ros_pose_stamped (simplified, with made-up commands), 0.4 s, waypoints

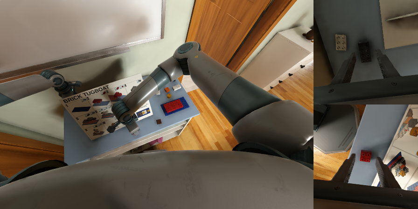R 335 119 50, 0 0 -100, 86 51 0, 56. L 540 469 50, 0 -1 -100, -95 -30 0, 56. Base. Head -5 61. Camera 121 -2 725, 49 -4 -87, -9 -100 0
right_pose: {position: {x: 0.3352, y: 0.1188, z: 0.0500}, orientation: {x: 0.493, y: 0.870, z: 0.000, w: 0.002}}
right_gripper: {position: 0.0564}
left_pose: {position: {x: 0.5401, y: 0.4695, z: 0.0497}, orientation: {x: 0.806, y: -0.592, z: 0.001, w: 0.002}}
left_gripper: {position: 0.0563}
base: {forward: 0.0000, left: 0.0000, turn_left: 0.000}
head: {pan: -0.086, tilt: 1.058}

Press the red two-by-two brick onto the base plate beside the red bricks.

right_pose: {position: {x: 0.3347, y: 0.1177, z: 0.0185}, orientation: {x: 0.490, y: 0.872, z: 0.000, w: 0.001}}
left_pose: {position: {x: 0.5400, y: 0.4698, z: 0.0494}, orientation: {x: 0.806, y: -0.592, z: 0.001, w: 0.002}}
